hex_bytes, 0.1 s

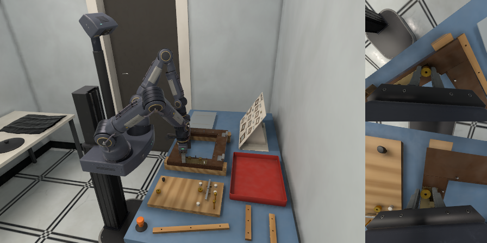R -37 817 1145, 0 100 0, 2 0 100, 31. L -43 816 1467, 1 100 0, 80 0 60, 25. Base. Camera 907, -2 45 89, 100 5 0

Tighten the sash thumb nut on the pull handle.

8038018067FE806558A468018008007FA7F1AB5D7B800800800
